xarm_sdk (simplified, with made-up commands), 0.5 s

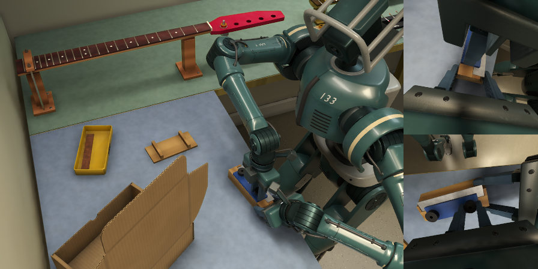R 345 130 57, 0 0 -100, -14 99 0, 24. L 329 160 27, 11 -75 -66, -98 -20 6, 55. Base. Camera 772 830 1116, -24 -66 -72, -94 35 -1
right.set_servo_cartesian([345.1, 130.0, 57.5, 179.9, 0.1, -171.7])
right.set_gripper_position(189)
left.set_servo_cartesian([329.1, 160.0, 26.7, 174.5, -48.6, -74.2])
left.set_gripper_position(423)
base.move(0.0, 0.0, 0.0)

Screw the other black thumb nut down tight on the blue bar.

right.set_servo_cartesian([345.5, 131.6, 57.5, 179.8, -0.3, -193.6])
right.set_gripper_position(142)
left.set_servo_cartesian([329.1, 160.6, 20.2, 175.7, -47.9, -74.6])
left.set_gripper_position(352)
base.move(-0.2, 0.0, 0.0)
